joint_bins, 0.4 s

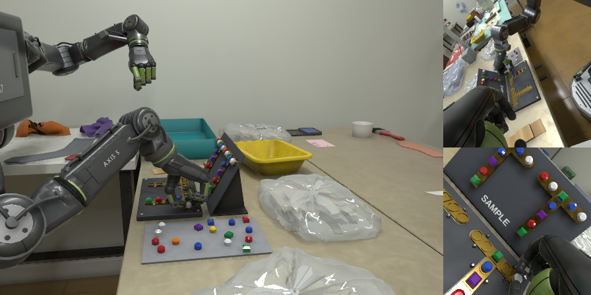R joints 28 22 -42 111 17 -84 33, 467 -73 773, -1 0 -100, 96 27 -1, 3, tips 18 33 106, 18 58 108, 7 43 69, -10 41 62, -21 40 56. L joints 31 83 -12 111 121 -89 -51, 342 338 998, 0 0 -100, -17 99 0, 17, tips 17 -25 106, 17 -70 108, 6 -44 74, -10 -40 66, -21 -39 59. Torso joints 361. Base. Camera 420 -847 1098, 15 96 -23, 99 -15 0

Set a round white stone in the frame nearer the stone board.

130 127 129 130 129 124 128 33 128 121 130 127 135 128 128 128 128 128 128 129 128 128 128 128 128 128 128 128 128 128 46 128 128 128 128 128 128 128 128 128 128 128 128 128 128 128 128 128 128 128
